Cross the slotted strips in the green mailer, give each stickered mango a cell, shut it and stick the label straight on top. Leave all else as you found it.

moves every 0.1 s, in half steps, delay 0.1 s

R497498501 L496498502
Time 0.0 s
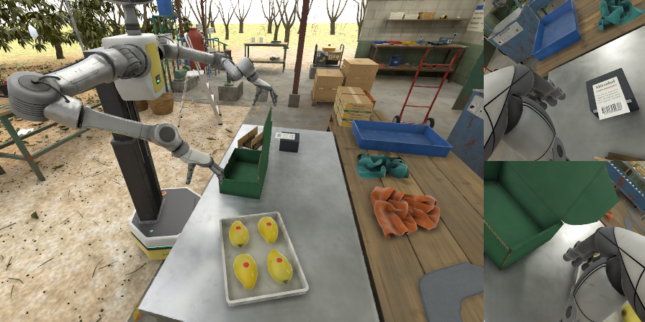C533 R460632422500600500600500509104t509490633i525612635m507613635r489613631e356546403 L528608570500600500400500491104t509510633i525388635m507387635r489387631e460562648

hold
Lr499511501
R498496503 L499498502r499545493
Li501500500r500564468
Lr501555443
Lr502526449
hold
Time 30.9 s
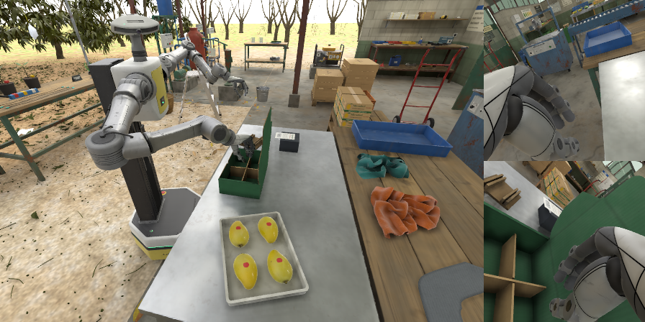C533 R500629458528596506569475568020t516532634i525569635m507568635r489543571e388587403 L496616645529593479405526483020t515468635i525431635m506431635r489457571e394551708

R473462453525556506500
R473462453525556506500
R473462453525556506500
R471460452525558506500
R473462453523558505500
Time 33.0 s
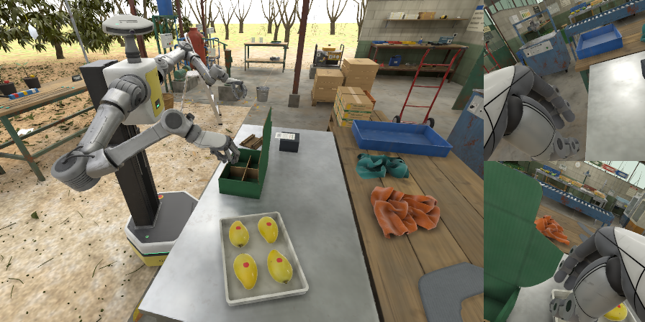C533 R483611418531593518593474475020t516532634i525569635m507568635r489543571e363604388 L493616627529593478405526483020t515468635i525431635m506431635r489457571e391551688

B481441496
B479437496
R497500498500500500500 B478434496
B478432496
B478430496
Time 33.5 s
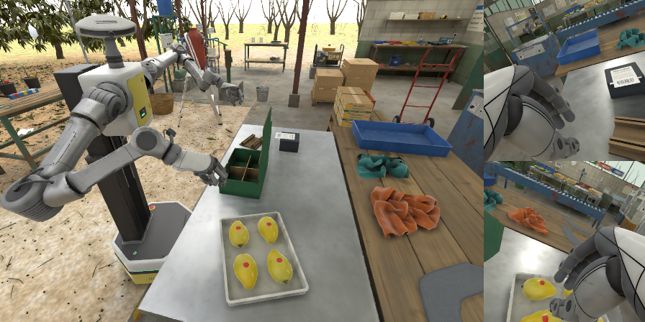C533 R473611384531593518593474473020t516532634i525569635m507568635r489543571e353604354 L486616592529593478405526485020t515468635i525431635m506431635r489457571e385551654

B478430495
B478432495
B479435496
B480438496
R498496503 B481443496
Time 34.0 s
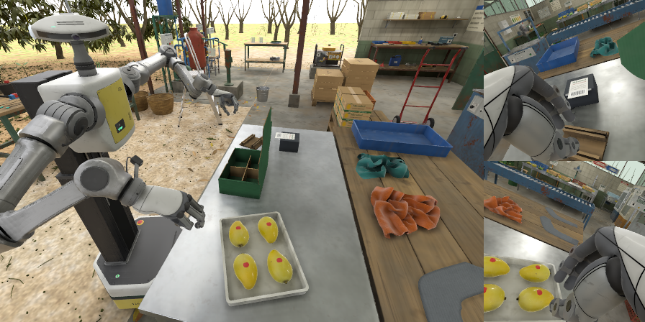C533 R462611345532593518592474472020t516532634i525569635m507568635r489543571e342604318 L479616553528593478404526486020t515468635i525431635m506431635r489457571e378551618

B483448497
B486455498
B488462497
B490469497
B492477499
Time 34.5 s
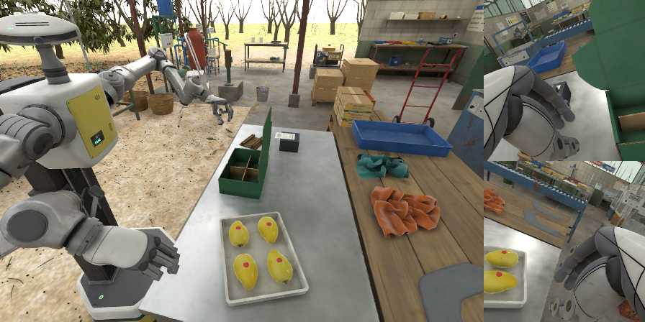C533 R454611319532593517592474471020t516532634i525569635m507568635r489543571e334604295 L473616526528593478404526488020t515468635i525431635m506431635r489457571e374552594

B495486500
hold
hold
hold
hold
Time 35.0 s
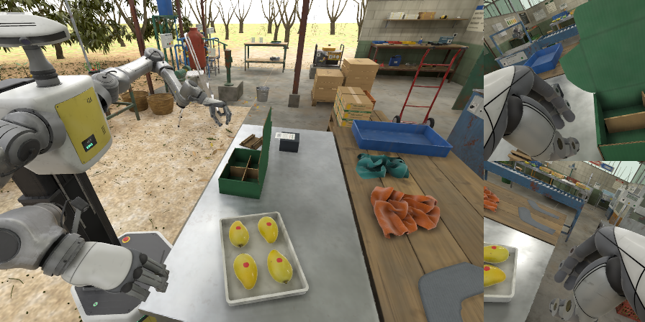C533 R453611314532593517592474471020t516532634i525569635m507568635r489543571e333604292 L472617522528593477404526487020t515468635i525431635m506431635r489457571e373552591

hold
hold
hold
hold
L499498497
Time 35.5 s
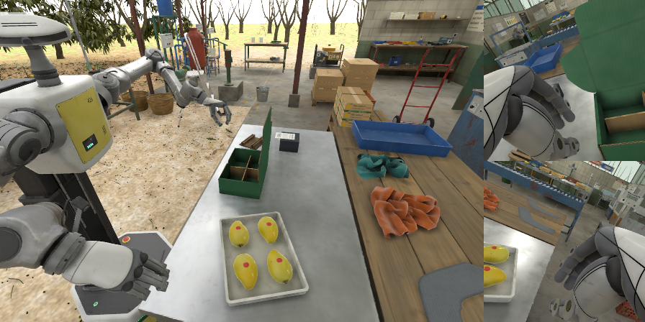C533 R453611314532593517592474471020t516532634i525569635m507568635r489543571e333604292 L472616522528593477404526488020t515468635i525431635m506431635r489457571e373551591

L501496475503504499500t500503500i500496500m500496500
L502492447503510499500t499507500i500493500m500493500
L507488413504514500500t498510500i500490500m500490501
L511484387507518500500t498511499i500489500m500489500
L515482370508520498500t498511499i500489500m500489500e607510453
